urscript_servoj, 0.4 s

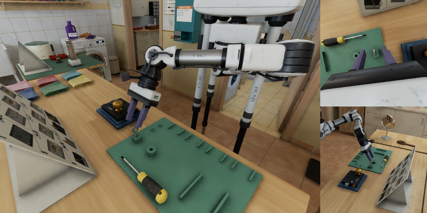R joints -43 109 84 121 100 73 -71, 732 -160 105, 50 -11 -86, -21 -98 0, 47. Torso joints 597. Base. Camera 1050 165 435, -70 -48 -52, -56 83 -1
servoj([-0.7582, 1.9004, 1.4746, 2.1098, 1.7433, 1.2796, -1.2424])
rq_move(147)
set_torso([0.597])
set_base([0.000, 0.000, 0.0000])

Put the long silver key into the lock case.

servoj([-0.7562, 1.8825, 1.5049, 2.1259, 1.7786, 1.2628, -1.2546])
rq_move(205)
